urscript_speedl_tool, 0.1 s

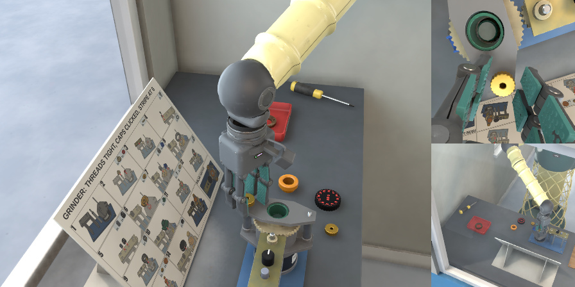R 29 589 573, 0 100 0, -78 0 -63, 37. Base. Camera 760, -3 63 78, 100 5 0

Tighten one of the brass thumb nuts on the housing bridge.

speedl(in_tool([0.000, 0.000, 0.000, 0.01, 0.01, -1.97]), a=5)
rq_move(170)
set_base([0.000, 0.000, 0.00])
